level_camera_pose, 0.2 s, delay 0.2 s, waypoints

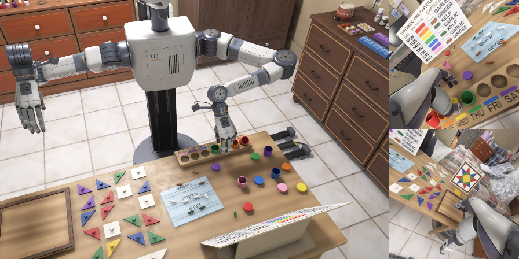R -532 747 798, 0 100 0, 27 0 -96, 96, tips 15 -12 123, 21 106 124, 4 106 125, -13 107 122, -28 104 102. L 124 960 863, 0 100 0, -35 0 94, 46, tips 15 -16 124, 24 -77 125, 6 -77 125, -10 -40 66, -21 -39 60. Base. Camera 1025, 1 71 71, 100 -1 0
R367687450500600500527500404096t500500500i500500500m500500500r500500500l500500500 L531740466500600500465500594046t500500500i500500500m500500500r500500500l500500500 B500500500

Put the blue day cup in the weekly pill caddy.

L544739459500600499465501594046t500501500i500499500l500500499
